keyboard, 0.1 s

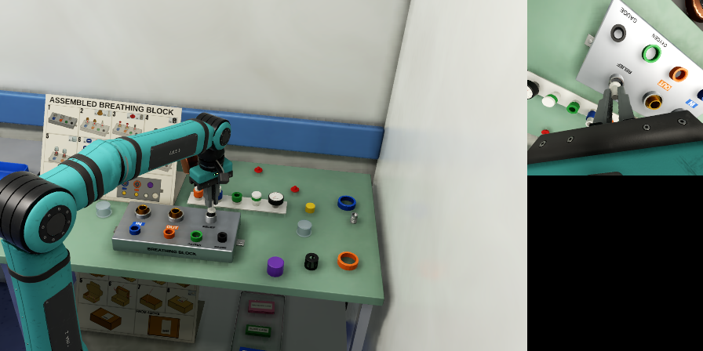R -94 933 1204, 1 100 0, -77 1 -64, 11. Base. Camera 1845, 3 57 82, 100 -5 0

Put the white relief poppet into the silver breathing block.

> x2
